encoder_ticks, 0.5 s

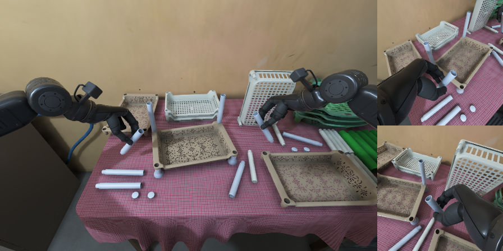R joints 92 58 -72 90 91 -62 38, 593 -248 151, -14 45 -88, 99 5 -13, 13, tips 16 31 124, 23 59 125, 7 60 125, -10 42 56, -22 42 51. L joints 102 59 -87 104 98 -56 38, 524 172 151, -23 -41 -88, -95 28 12, 13, tips 15 -31 124, 24 -60 125, 6 -60 125, -10 -43 56, -22 -42 51. Torso joints 176. Base. Head 0 31. Camera 171 0 514, 75 0 -66, 0 -100 0
3094,2707,1225,3072,3084,1338,2480,13,16,31,124,23,59,125,7,60,125,-10,42,56,-22,42,51,3212,2722,1059,3234,3158,1414,2478,13,15,-31,124,24,-60,125,6,-60,125,-10,-43,56,-22,-42,51,176,0,0,2048,2049,2406

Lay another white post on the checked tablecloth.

3159,2590,1033,3118,2670,1150,2693,0,17,45,120,22,53,123,6,53,122,-11,42,57,-21,41,52,3275,2576,880,3317,2703,1192,2789,0,17,-46,120,23,-54,123,6,-53,122,-10,-43,56,-21,-41,52,176,0,0,2048,2049,2406
